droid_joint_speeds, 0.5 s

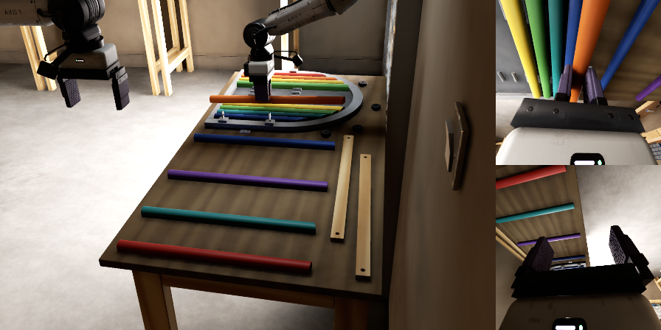R joints 65 7 -85 93 65 -92 84, 443 73 298, 0 0 -100, 0 -100 0, 94. L joints -25 62 -85 125 -28 -67 10, -76 278 100, 10 3 -99, 100 -1 10, 21. Torso joints 619. Base. Camera 1254 589 669, -83 -23 -50, -24 97 -6

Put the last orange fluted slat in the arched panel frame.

[0.00, 0.00, 0.00, 0.00, 0.00, 0.00, 0.00, 0.00, -0.35, -0.17, -0.16, -0.44, -0.65, -0.04, 0.49, 1.00, -0.001, 0.000, 0.000, 0.000]
